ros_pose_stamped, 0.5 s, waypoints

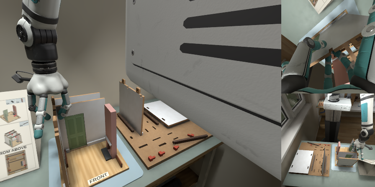R 550 313 217, 4 0 -100, 5 -100 0, 23, tips 0 -20 146, 113 -37 129, 11 16 147, -11 16 147, -113 -36 129. Base. Camera 58 258 469, 82 -45 -36, -46 -89 5
pose: {position: {x: 0.5496, y: 0.3127, z: 0.2167}, orientation: {x: 0.999, y: 0.024, z: 0.021, w: 0.001}}
gripper: {position: 0.0232}
thumb: {thumb_x: 0.0000, thumb_y: -0.0196, thumb_z: 0.1462}
index: {index_x: 0.1130, index_y: -0.0365, index_z: 0.1291}
middle: {middle_x: 0.0114, middle_y: 0.0162, middle_z: 0.1467}
ring: {ring_x: -0.0112, ring_y: 0.0158, ring_z: 0.1469}
little: {little_x: -0.1127, little_y: -0.0365, little_z: 0.1293}
base: {forward: 0.0000, left: 0.0000, turn_left: 0.000}

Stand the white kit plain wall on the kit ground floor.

pose: {position: {x: 0.5482, y: 0.2656, z: 0.2611}, orientation: {x: 0.999, y: 0.024, z: 0.021, w: 0.001}}
gripper: {position: 0.0203}
thumb: {thumb_x: 0.0000, thumb_y: -0.0194, thumb_z: 0.1461}
index: {index_x: 0.1126, index_y: -0.0368, index_z: 0.1283}
middle: {middle_x: 0.0104, middle_y: 0.0147, middle_z: 0.1468}
ring: {ring_x: -0.0110, ring_y: 0.0157, ring_z: 0.1470}
little: {little_x: -0.1126, little_y: -0.0365, little_z: 0.1294}
base: {forward: -0.0005, left: 0.0008, turn_left: 0.000}
